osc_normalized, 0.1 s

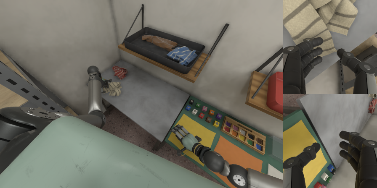R 368 -108 98, 48 59 -65, 33 56 76, 40, tips 0 -30 145, 23 28 147, 0 28 147, -23 28 146. L 513 547 49, 10 2 -99, -91 -40 -10, 30, tips 0 24 145, 23 -23 146, 0 -23 146, -23 -23 146. Base. Head 23 54. Camera 121 28 767, 53 22 -81, 39 -92 0

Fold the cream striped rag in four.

[0.000, 0.000, 0.000, 0.000, 0.000, 0.000, 0.37, 0.000, 0.000, 0.000, 0.000, 0.000, 0.000, 0.000, 0.000, 0.000, 0.000, 0.000, 0.000, 0.013, 0.018, -0.013, 0.013, -0.017, -0.079, 0.53, 0.000, 0.000, 0.000, 0.000, 0.000, 0.000, 0.000, 0.000, 0.000, 0.000, 0.000, 0.000, 0.000, 0.000, 0.000, 0.000, 0.000]
